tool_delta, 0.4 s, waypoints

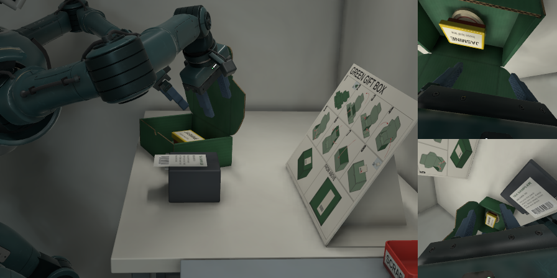R 24 287 1166, 27 86 44, -57 51 -64, 54. L -81 353 1446, 63 74 24, -37 1 93, 104. Base. Camera 487, 1 30 95, 100 -2 0

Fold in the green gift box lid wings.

R529467531523476562503 L489591494511486508494 B500500500
